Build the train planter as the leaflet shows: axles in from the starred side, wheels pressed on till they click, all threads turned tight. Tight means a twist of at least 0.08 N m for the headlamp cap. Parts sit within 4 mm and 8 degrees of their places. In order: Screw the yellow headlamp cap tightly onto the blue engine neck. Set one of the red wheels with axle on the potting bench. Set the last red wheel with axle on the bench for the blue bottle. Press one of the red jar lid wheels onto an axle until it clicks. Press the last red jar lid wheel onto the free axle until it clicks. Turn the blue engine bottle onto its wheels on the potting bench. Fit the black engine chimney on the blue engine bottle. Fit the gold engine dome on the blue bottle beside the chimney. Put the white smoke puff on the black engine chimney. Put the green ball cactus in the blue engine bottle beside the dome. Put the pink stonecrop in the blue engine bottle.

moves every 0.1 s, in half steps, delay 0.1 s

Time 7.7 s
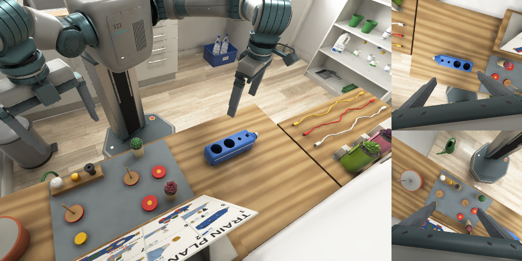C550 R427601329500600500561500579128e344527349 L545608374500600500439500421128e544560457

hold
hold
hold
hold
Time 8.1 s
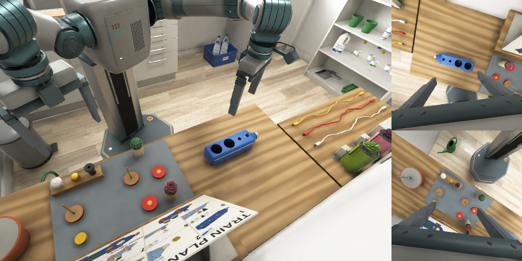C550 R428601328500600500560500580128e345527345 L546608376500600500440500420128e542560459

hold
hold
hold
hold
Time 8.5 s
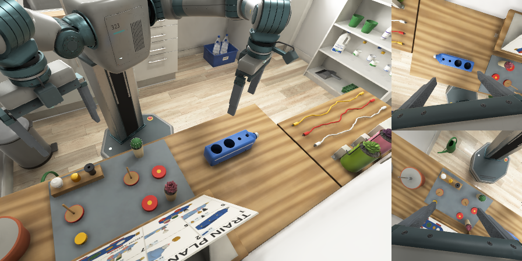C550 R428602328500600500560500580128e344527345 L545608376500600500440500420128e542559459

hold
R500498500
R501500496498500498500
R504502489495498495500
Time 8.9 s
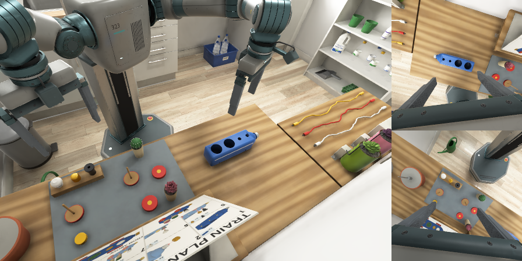C550 R428601328500600500560500580128e344527345 L545608376500600500440500420128e542559459

R507506481493498493500 L498498502
R511506472490496490500
R514508463488496488500e493512495
R518508454483494485500e491516494
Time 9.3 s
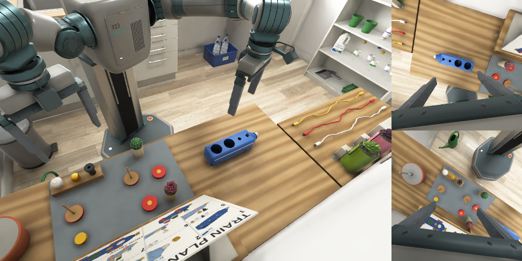C550 R429603324504600496558501581128e343529344 L545608376500600500440500420128e542559459

R521510446481492483500e489518494
R526510439478490481500e486524490
R529508432474488478500e484528491
R530506426471486477500e482534489
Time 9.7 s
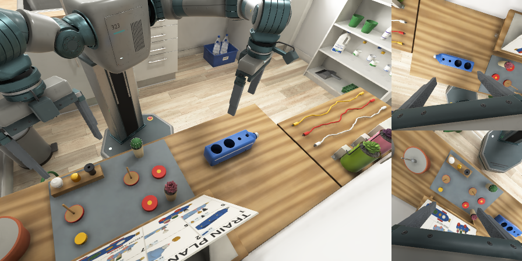C550 R433605314515598486555504584128e341532344 L545608376500600500440500420128e542559459

R533502421469484475500e479538487
R536498418465482476500e479540487
R540496418463480474500e479544487
R541492420459478475500e479548487
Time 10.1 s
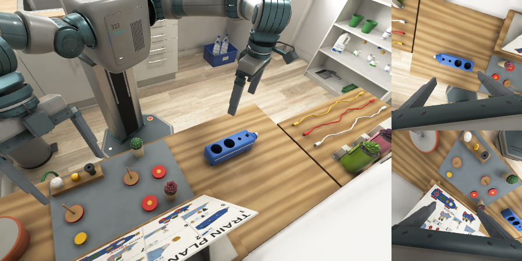C550 R439606300530591471547512587128e337538342 L545608376500600500440500420128e542559459

R545486421457476473500e477552486
R546480427455472473500e477556486
R549476434453468474500e479560485
R553472444449466475500e481564485
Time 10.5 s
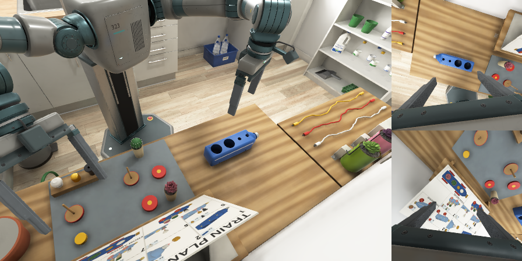C550 R447604286548576457537527589128e333547340 L545608376500600500440500420128e542559459

R555470456445464475500e483566485
R558466470443460476500e483570485
R560462485441456478500e485574484
R561458501437454479500e485574486
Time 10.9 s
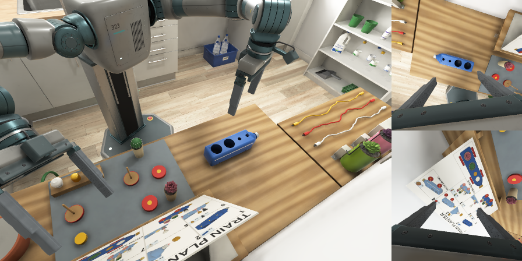C550 R456599278568553449523550583128e329557338 L545608376500600500440500420128e542559459

R560454518432452482500e491578485
R557450535426450483500e492578487
R551446548418446486500e494576489
R545444561411446489500e496570491 L499498504
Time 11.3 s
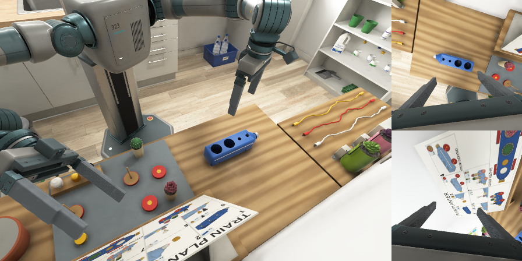C550 R467592281586525456508578561128e327568336 L545608376500600500440500420128e542559459

R539446572401446493500
R533450584391448495500
R524458589384448496500
R515470595376450498500
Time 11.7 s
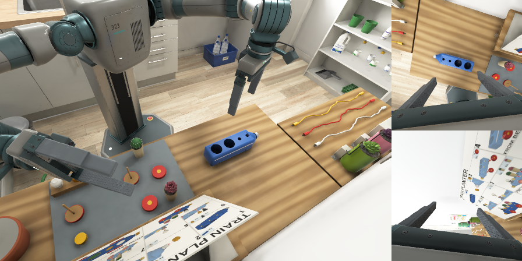C550 R474583292598502478500600508128e327579334 L545608376500600500440500420128e542559459

R505486595370452499500
R496506594366452499500
R489528589366452499500
R484550580366452501500e518538487
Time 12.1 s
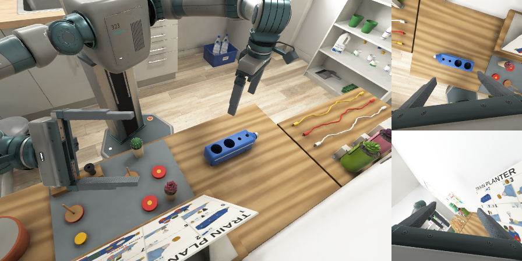C550 R475581308600496509508577436128e329586333 L545608376500600500440500420128e542559459

R480570569370452503500e520532486
R473586556373450504500e524524484
R468600540377448507500
R461608523384448510500
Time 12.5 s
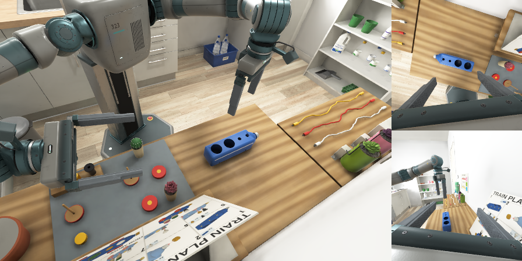C550 R472594319593515533532512406128e331590331 L545608376500600500440500420128e542559459

R456612506391446513500
R450614491397446516500e535520482
R445610475404444519500e532516484
R438604462410446522500e532510484
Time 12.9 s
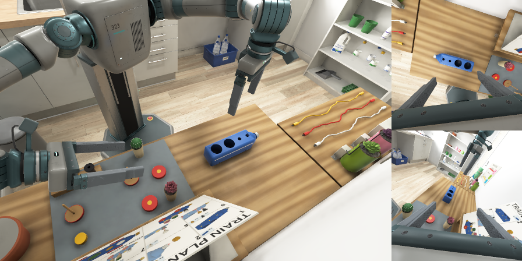C550 R465613319579546541560460431128e335594329 L545608376500600500440500420128e542559459

R435594453417446525500e534512484
R431582445426448527500e534506484
R428570440432450530500
R427558434441452533500
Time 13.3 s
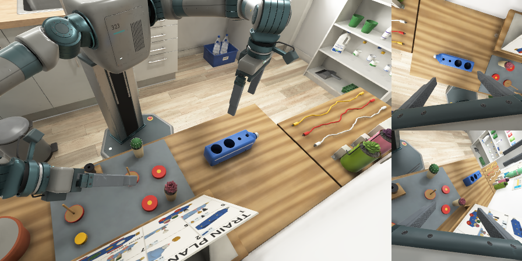C550 R454629310558574534581446478128e340595327 L545608376500600500440500420128e542559459

R427548434447454534500
R430536435453458533500e532504486
R430526439459462534500e530496487
R433514443465466533500e525492490
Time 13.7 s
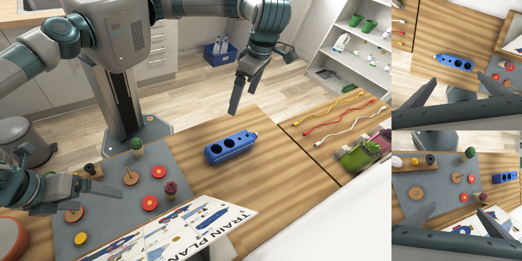C550 R441638298535591521591462516128e345596325 L545608376500600500440500420128e542559459

R438506448471470530500
R443500453475474529500
R448498458478478526500
R455494465482480524500
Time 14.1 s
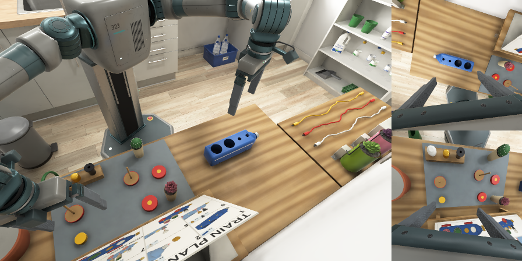C550 R431640289515598509591482538128e348594324 L545608376500600500440500420128e542559459

R463492472487484521500
R470490477491486516500
R475492484492490514500
R482492489494494509500
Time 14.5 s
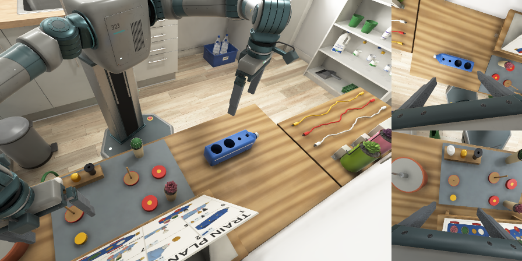C550 R424639284503600502588496547128e350594323 L545608376500600500440500420128e542559459

R489494496
hold
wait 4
R499494504
hold
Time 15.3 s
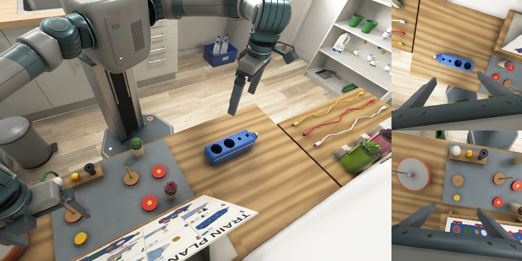C550 R423638282500600500587500549128e351594322 L545608376500600500440500420128e542559459

hold
hold
R501498504500498500460 L499498504500500500472
R501504504500498500460 L501504504500496502500
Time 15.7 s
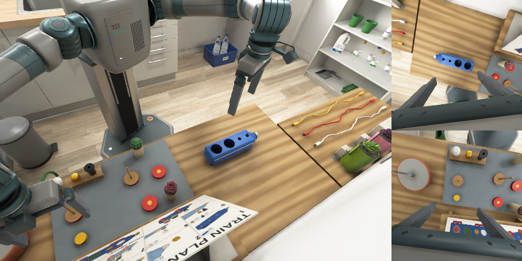C550 R422638283500600500587500549127e351594322 L545608376500600500440500420128e542559459

R501512504500500500460 L505514505501490506500
R499538504500500500467 L512530508500480510500
R498570502 L516542511501472516500
R499598504 L519552513499466518500
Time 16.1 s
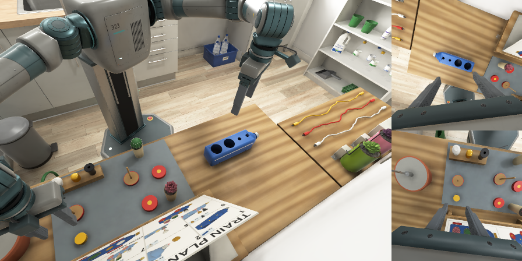C550 R423642283500600500587500549055e350594323 L546611376496600501446498416100e543561459

R499612504 L521558513500462522500
R499606504498500500500 L521560513500460522500
R498592502 L523562514502460522500
R498568502 L521560513502460522500
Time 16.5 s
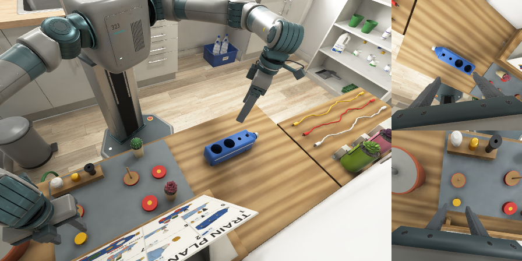C550 R422660283500600500587500549055e348598324 L550621378484599499467493406100e546569462

R500546502 L522560512502460522500
R501526504 L522560510500460522500
R501514504 L520560511500460522500
L520560511500460522500
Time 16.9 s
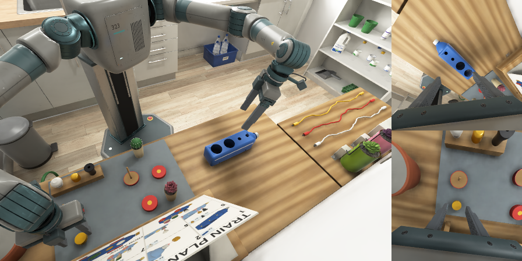C550 R422669283500600500587500549055e348600324 L554632379471596494491491401100e549578464

L518560509500460522500
R498498502 L513558506500460522500
L511558504502460522500
L506558501502460522500
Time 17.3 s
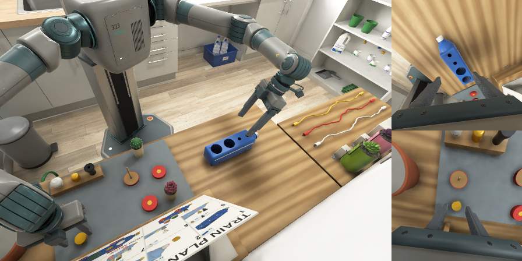C550 R422669283500600500587500550055e348600324 L557642380461591487516492402100e552587469

L502556498502462522500
L495552497500464520500
L491544495499468518500
L489534496500474514500
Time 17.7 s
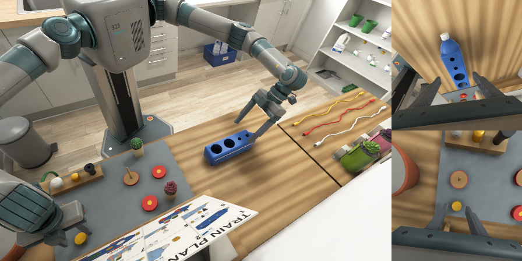C550 R422670283500600500587500550055e347600324 L557652379454586478538497408100e554595472

L491522495500482510500
L491514497499488506500
L494506499
L494502501
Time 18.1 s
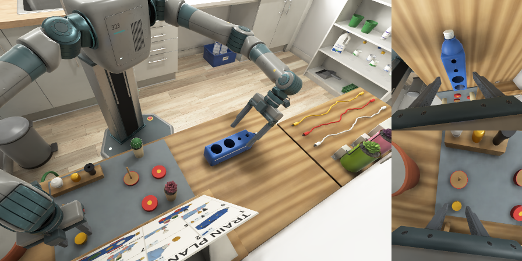C550 R422670283500600500587500550055e347600324 L556656378451583473548500412100e555601475

L496500501500498502500
hold
hold
hold
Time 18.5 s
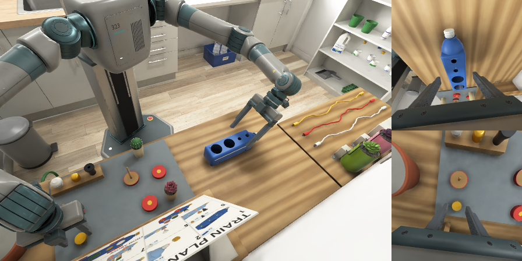C550 R422669283500600500587500549055e347600324 L555657378451583472549500413100e555601475

R500512502 L492510499
R500526502 L485522495
R500534502 L474540488
R500532500 L469548485
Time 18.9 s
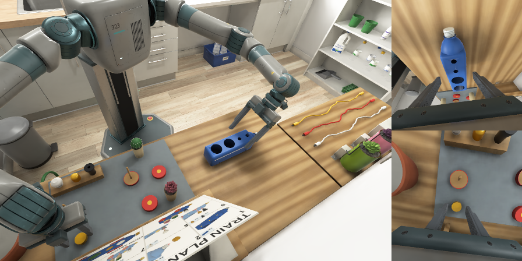C550 R422672283500600500587500550055e348601324 L554659377451583472549500413100e554602475

R500522502 L467550484
R498512502 L469548487
L476538490
L483526493498500498500
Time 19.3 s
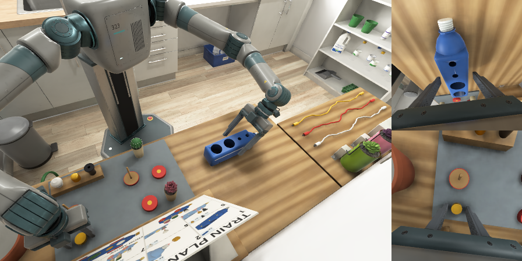C550 R423676283500600500587500550055e348602324 L549668374451583473549501413100e553607473

R500498502 L487514496
L491508497
L496504501
hold
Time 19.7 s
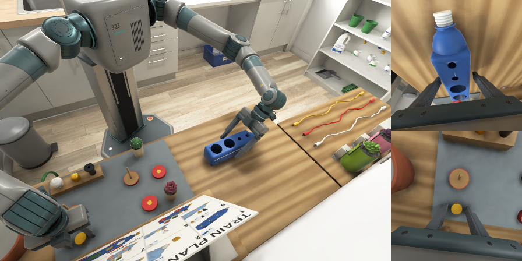C550 R423677283500600500587500550055e348602324 L547671373451583472549499413100e552609473

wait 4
L499496504
L499494506
hold
L499496504
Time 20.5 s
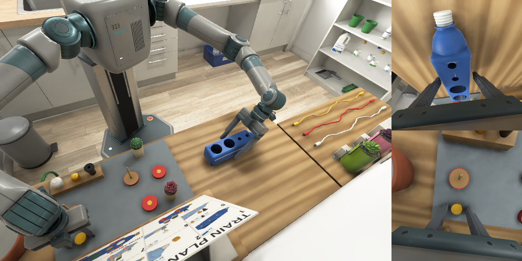C550 R423677283500600500587500550055e348603324 L546671373451583472549499413100e552610473

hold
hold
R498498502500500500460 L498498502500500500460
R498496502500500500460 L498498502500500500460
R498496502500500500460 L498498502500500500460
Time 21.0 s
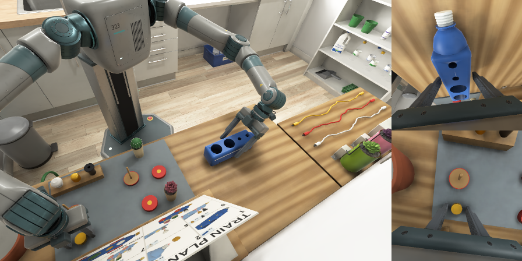C550 R423677283500600500587500550050e348603324 L546671373451583472549499413082e552610473

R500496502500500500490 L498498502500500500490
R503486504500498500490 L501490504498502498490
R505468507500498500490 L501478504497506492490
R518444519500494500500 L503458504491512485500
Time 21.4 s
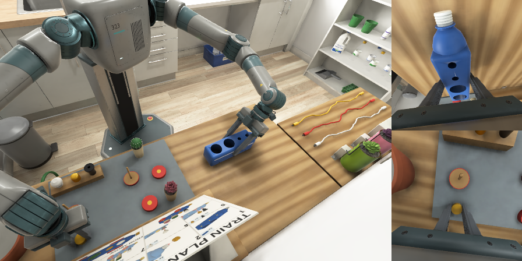C550 R423676283500600500587500550032e348602324 L546671373451583472549499413069e552610473

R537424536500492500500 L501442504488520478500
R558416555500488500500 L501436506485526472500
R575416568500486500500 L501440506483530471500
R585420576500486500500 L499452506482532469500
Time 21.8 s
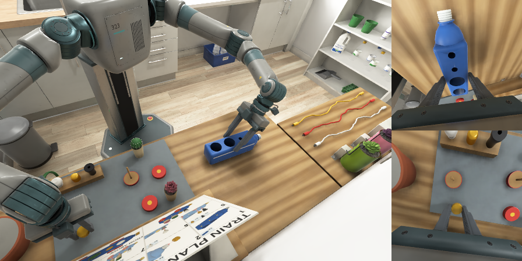C550 R428666287500600500585500553033e350601323 L547663373458586471540489409071e554604476

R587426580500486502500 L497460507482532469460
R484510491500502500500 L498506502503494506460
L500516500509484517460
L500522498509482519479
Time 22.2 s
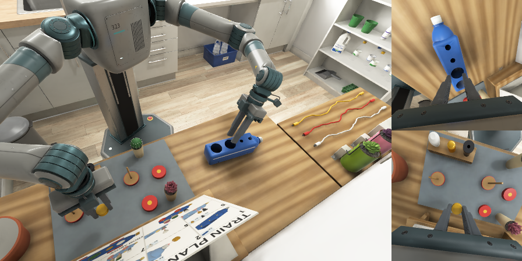C550 R440655298499600499581501559032e359602321 L547656374467589469523476406021e556599479

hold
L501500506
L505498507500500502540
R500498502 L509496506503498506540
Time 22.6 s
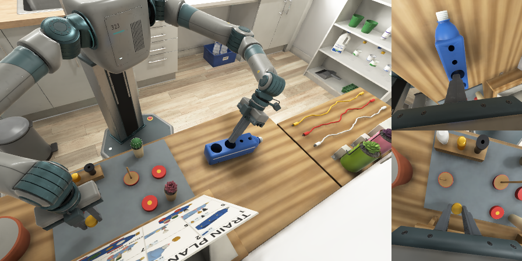C550 R433660292500600500583500556032e353601322 L547659373462588470532483407000e555602477

L517494507508496509540
L530492509511494516540
L539490511514494520540
L537490512512494522521
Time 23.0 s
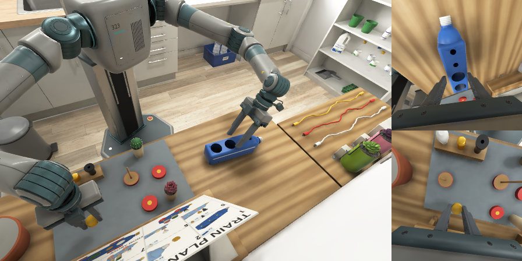C550 R433661292500600500583500556032e353601322 L550659374458587473535488407079e554601475

L528490511511494516500
L518492509508496511500
L511494506505498507500
hold
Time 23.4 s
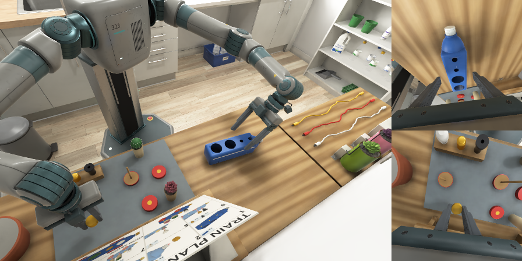C550 R433661292500600500583500556032e353601322 L555658375450583477539498408100e551600468

L503498504
L501498504500498500500
hold
hold
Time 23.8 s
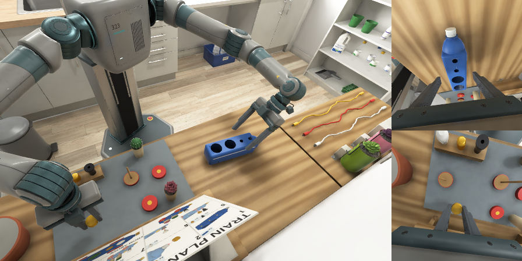C550 R433661292500600500583500556032e353601322 L556657376448582478539500408100e550600466

hold
L496500503
L492508499500502500500
L483520497
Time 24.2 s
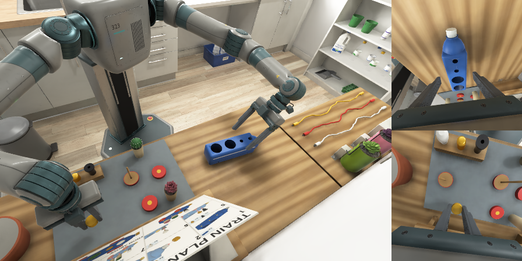C550 R433661292500600500583500556032e353601322 L556658376448583478540500408100e550600466

L474536492
L470546489500502500500
L468550489
L470546489500504500500
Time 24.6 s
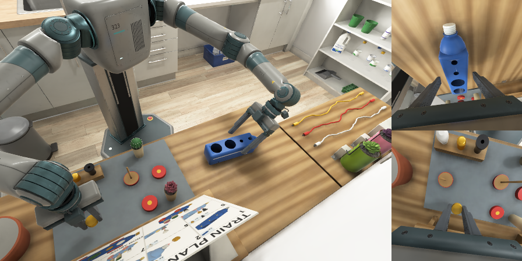C550 R433660292500600500583500556032e353601322 L552664374448583479538500408100e549603465

L474536492
L481524495
L487514498
L492506501
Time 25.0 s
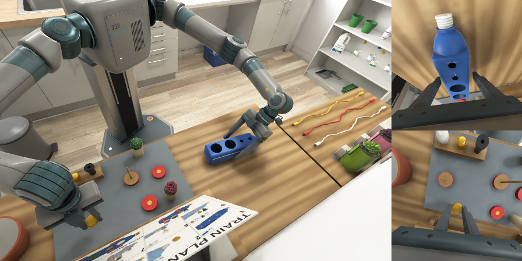C550 R433661292500600500583500556032e353601322 L548670372447583480537501407100e547607463

hold
hold
hold
L499498504498500500460
L499498504498500500460
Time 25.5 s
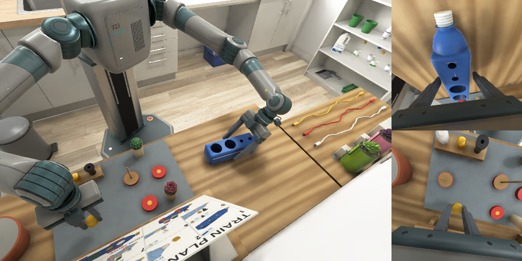C550 R433660292500600500583500556032e353601322 L548671372447583479537500407100e547608463

L499498504500500500460
L498498502500500500490
R501486504 L498492502498502498490
R505468507500498500500 L500478502495506493490
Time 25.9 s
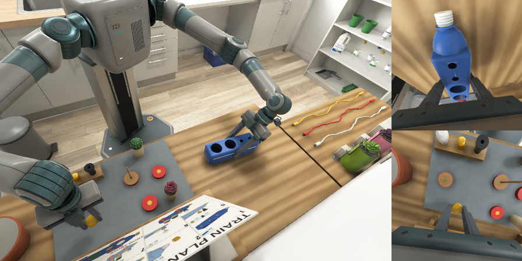C550 R433660292500600500583500556032e353601322 L548671372447583479537500407069e547608463

R520444519500494500500 L503460504492512487500
R541426539500490500500 L503442504486520480500
R563420560500488500500 L501436504483524475500
R580422573500486500500 L499440506481528471500
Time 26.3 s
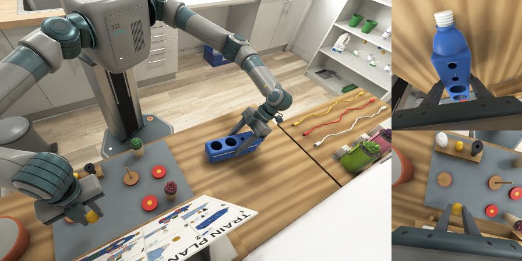C550 R436653294500600500581500558032e356601321 L548666372452585479531494405069e549605466

R590428582500486500500 L497448507481530471500
R594434585500486500500 L495458507481530471500
R595438587500486502500 L495464507481530471500
R597442587500486502500 L494470509480530469500
